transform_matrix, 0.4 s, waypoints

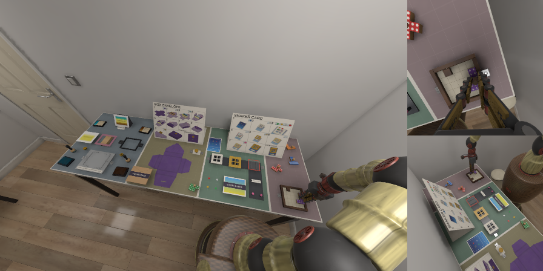R 370 -358 45, 1 0 -100, -32 -95 0, 16. Base. Camera 50 200 926, 61 11 -78, 18 -98 0
matrix: 0.949 -0.315 0.009 0.370 -0.315 -0.949 -0.001 -0.358 0.009 -0.002 -1.000 0.045; gripper: 0.016
base: 0.000 0.000 0.000

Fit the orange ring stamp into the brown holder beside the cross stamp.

matrix: 0.953 -0.304 0.007 0.373 -0.304 -0.953 0.000 -0.358 0.007 -0.002 -1.000 0.069; gripper: 0.027
